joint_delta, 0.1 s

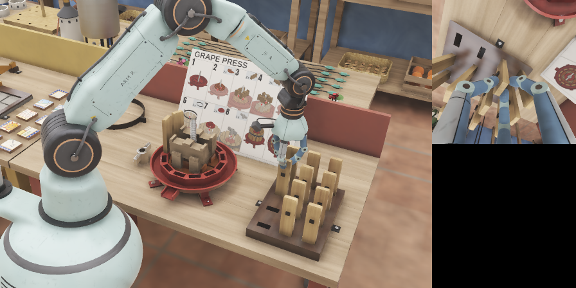R joints 44 34 93 6 48 -48, 382 -372 147, 0 0 -100, 100 1 0, 19, tips 0 -19 147, 15 9 147, -13 8 147. Torso joints 291. Base. Camera -660 -647 946, 74 35 -58, 44 -90 2

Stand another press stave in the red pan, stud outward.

R500500500500500500481t500514494i483490491m513491491 B500500500
